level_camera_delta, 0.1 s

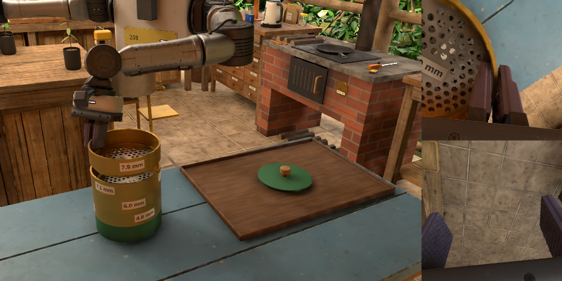R -699 328 1147, 0 100 -2, -76 2 65, 94. L -241 389 790, -9 94 -33, -96 0 27, 7. Base. Camera 589, 2 43 90, 100 -4 0

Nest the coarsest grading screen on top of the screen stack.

R500500500 L500510500499500499493 B500500500
